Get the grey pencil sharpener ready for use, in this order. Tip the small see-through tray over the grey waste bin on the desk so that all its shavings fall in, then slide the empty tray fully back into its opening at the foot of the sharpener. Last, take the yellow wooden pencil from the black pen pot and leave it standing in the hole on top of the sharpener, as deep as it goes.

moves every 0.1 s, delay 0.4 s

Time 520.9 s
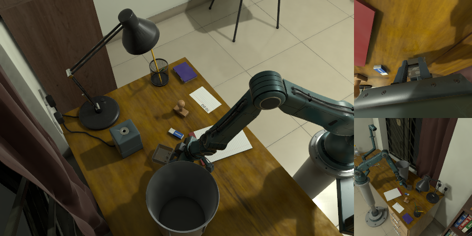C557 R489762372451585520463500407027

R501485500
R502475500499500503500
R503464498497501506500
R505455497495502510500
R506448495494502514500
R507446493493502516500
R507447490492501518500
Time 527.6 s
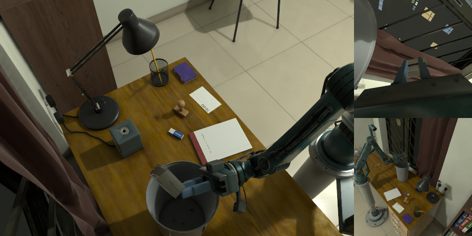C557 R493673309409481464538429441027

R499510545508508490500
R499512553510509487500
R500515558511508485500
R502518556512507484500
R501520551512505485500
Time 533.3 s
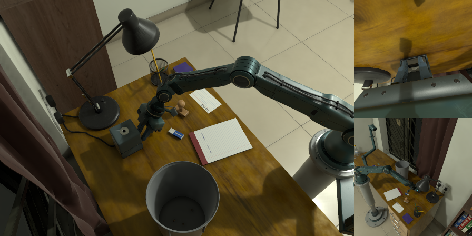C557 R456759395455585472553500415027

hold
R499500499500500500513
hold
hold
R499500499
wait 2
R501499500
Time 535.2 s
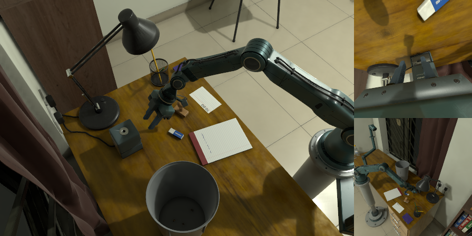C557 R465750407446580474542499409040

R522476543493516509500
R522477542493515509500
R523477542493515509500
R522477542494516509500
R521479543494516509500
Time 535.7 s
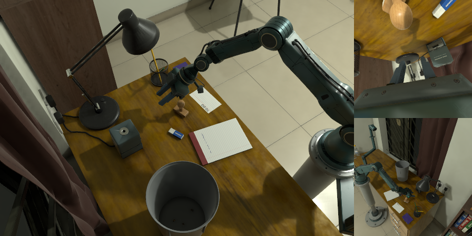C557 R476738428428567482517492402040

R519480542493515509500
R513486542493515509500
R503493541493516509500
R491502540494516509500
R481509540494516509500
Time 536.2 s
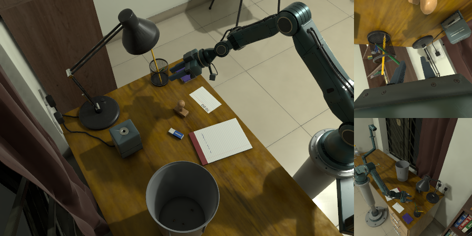C557 R487727449416554497492481402040

R477515537494515509500
R478515532495513508500
R482512525496510506500
R487508516497507504500
R492505509499504502500
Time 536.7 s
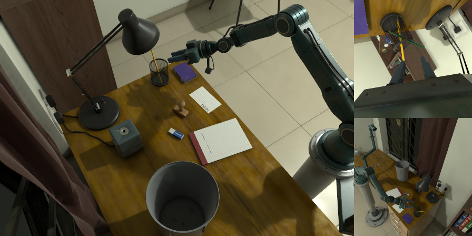C557 R484727471410539516469466411040

R497502504500502501500
hold
hold
R495502501
R489504504
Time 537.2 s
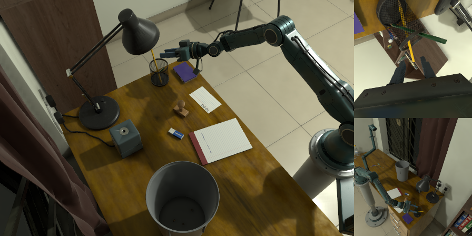C557 R478731479409534525462460417040

R480508507499501501500
R475510509
R475510508
R479507507
R485505504
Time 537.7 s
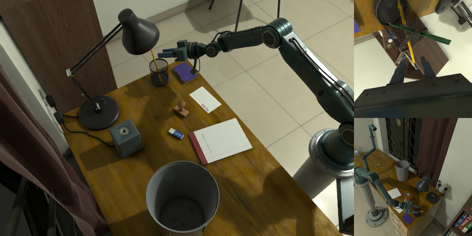C557 R475732480409534525462459417040

R491503502
R497502502
hold
hold
hold
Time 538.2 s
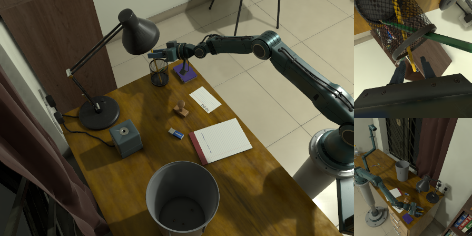C557 R464736484409534525462458418040

R500499500500500501460
hold
hold
hold
hold
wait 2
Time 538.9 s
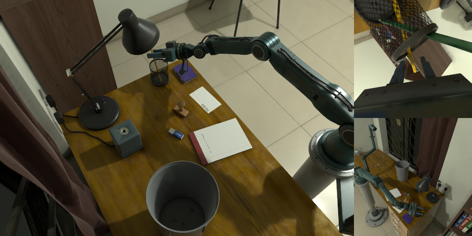C557 R464736484409533525462458418040

hold
R499498502
R498494504
R496486509
R493477515
R491469519
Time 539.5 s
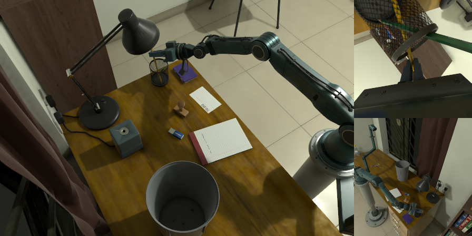C557 R464736484409533525462458418006

R491465520
R493461516
R495457511
R497459506
R498469502
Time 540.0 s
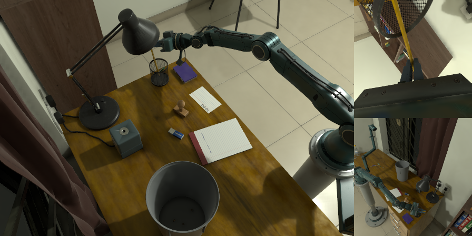C557 R461726490409533525462458418006

R499482500
R500493500
R500498500
hold
hold
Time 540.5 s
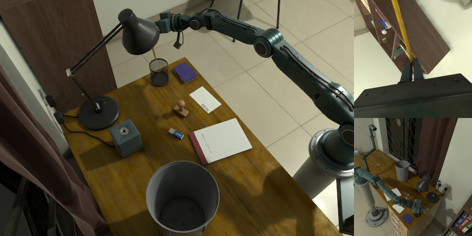C557 R459708494409533525462458418006

R499500495
R499499488501500502500
R497497476503499504500
R496497466504499506500
R495496455505498507500
R495495448505497509500
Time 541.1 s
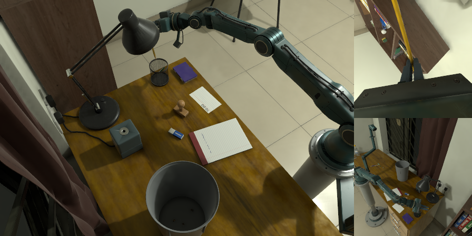C557 R459706493409533525462458417006

R494494445505497510500
R494495444505497510500
R493495443506497510500
R494495444506497510500
R494495444506497510500
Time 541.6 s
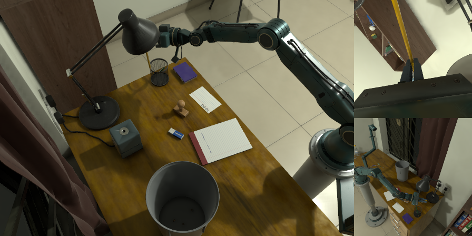C557 R457704470405517524471460413006

R494494444506498509500
R493493444507498508500
R491492444507498506500
R489491445509498503500
R488490446510498501500
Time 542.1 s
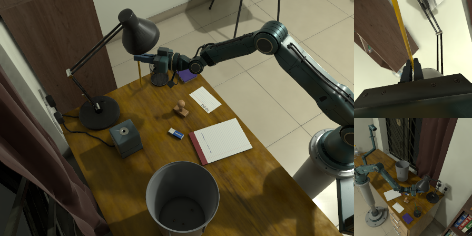C557 R454702445402500521480465408006

R487489447511499499500
R486489447511500498500
R485488448511500497500
R486490451511500497500
R489494458510500498500
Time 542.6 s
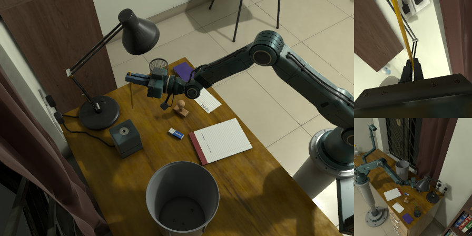C557 R449697417402491517485478404006

R492500467507500499500
R494505479505500499500
R496509488
R498509495
R500507498
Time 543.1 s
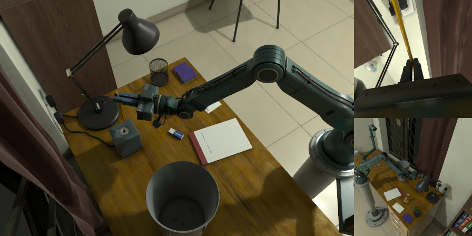C557 R443693393402492515485497401006

hold
hold
hold
R500502501
R500504501
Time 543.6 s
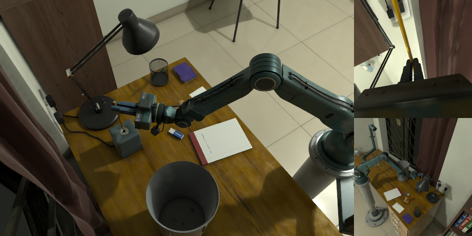C557 R441696388401492515485500401006

R500508501
R500511501
R500514500
R500514500
R500514500
R499514500
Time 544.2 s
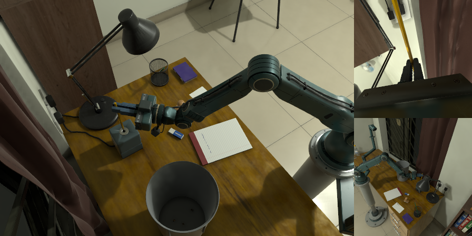C557 R441699388401492515485500401006

R498512501
R496509501
R496506501500500499500
R497504501
hold
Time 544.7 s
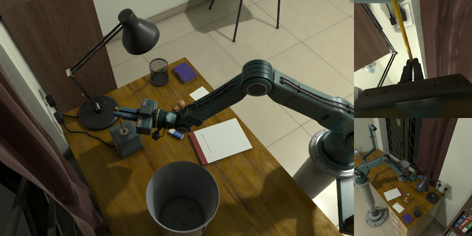C557 R441706389401492515485500401006

hold
hold
R499501500500500501539
hold
hold
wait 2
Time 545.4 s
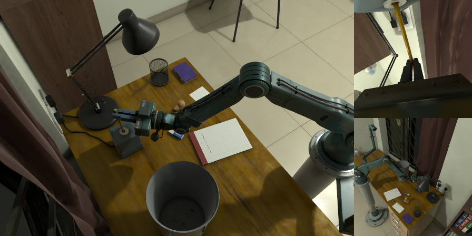C557 R440708389401493515485500401006

R500499500
hold
hold
R502500500
R506500499
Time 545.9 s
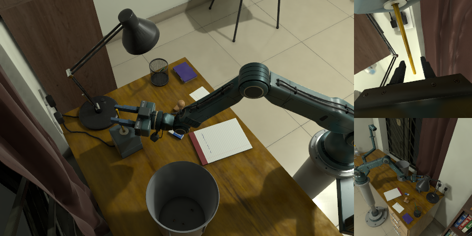C557 R440708389401493515485499401045

R512501498
R520501497
R529501496
R536500495
R540500494
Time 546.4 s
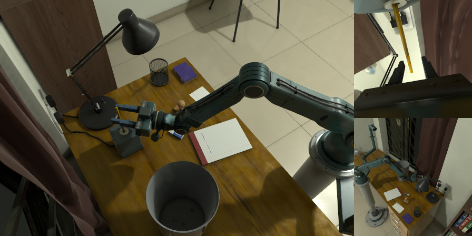C557 R441708389401492515485500401045

R540498493
R535497494
R525498496
R514498498
R506499499
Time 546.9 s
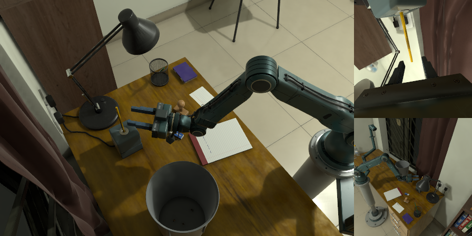C557 R455709387401493515485499401045

R501499500500500500500
R500500500
hold
hold
hold
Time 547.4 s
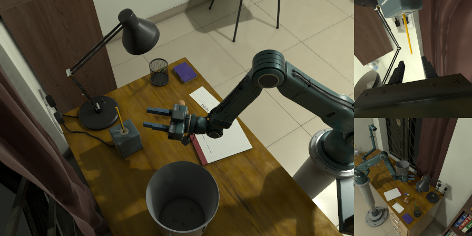C557 R467708385401492515485500401045

hold
hold
hold
hold
hold
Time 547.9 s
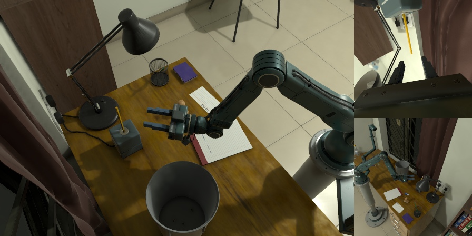C557 R467708385401493515485500401045

hold
hold
hold
hold
hold
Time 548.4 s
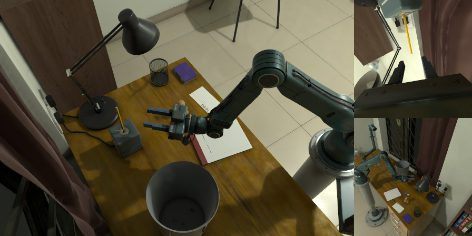C557 R467708385401493515485500401045

done
